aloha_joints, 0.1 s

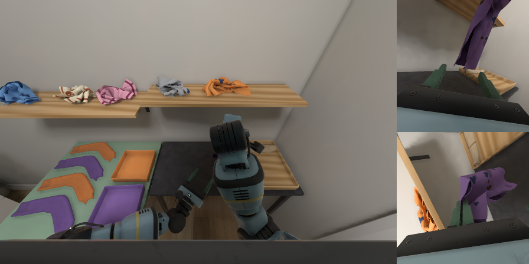R joints 37 -12 -29 122 -36 -107 115, 485 -118 348, 77 -25 -59, -56 18 -81, 3. L joints 37 22 -83 85 81 47 -49, 432 -26 116, 80 -57 20, -57 -82 -2, 75. Torso joints 507. Base. Head 0 42. Camera 110 0 679, 74 0 -67, 0 -100 0
[0.638, 0.387, -1.450, 1.486, 1.422, 0.829, -0.848, 0.68, 0.654, -0.201, -0.510, 2.132, -0.635, -1.873, 2.006, 0.02, 0.507, 0.000, 0.000, 0.000, 0.001, 0.733]

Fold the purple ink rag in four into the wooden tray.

[0.756, 0.447, -1.521, 1.504, 1.365, 0.756, -0.679, 0.68, 0.674, -0.206, -0.511, 2.141, -0.641, -1.883, 1.997, 0.03, 0.507, 0.000, 0.000, 0.000, 0.001, 0.733]
